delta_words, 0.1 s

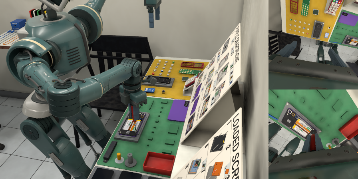R -43 658 906, 0 100 1, 60 1 -80, 14. L 70 439 1368, 0 100 0, -29 0 -96, 110. Base. Camera 759, -3 51 86, 100 7 0

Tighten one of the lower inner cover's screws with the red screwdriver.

R down 4 ccw 2 close 14 B500500500
